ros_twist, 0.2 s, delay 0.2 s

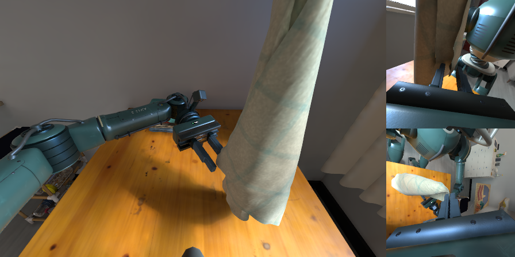R 346 -119 1308, -29 66 -69, -23 65 72, 2. L 356 -55 959, -85 -49 -20, -50 87 0, 27. Base. Head 0 36. Camera 117 0 1224, 81 0 -59, 0 -100 0

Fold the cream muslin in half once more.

right_twist: {linear: {x: 0.000, y: 0.000, z: 0.000}, angular: {x: 0.00, y: 0.00, z: 0.00}}
right_gripper: {position: 0.003}
left_twist: {linear: {x: 0.000, y: 0.000, z: 0.000}, angular: {x: 0.00, y: 0.00, z: 0.00}}
left_gripper: {position: 0.027}
cmd_vel: {linear: {x: 0.000, y: 0.000}, angular: {z: 0.00}}
head: {pan: 0.00, tilt: 0.00}
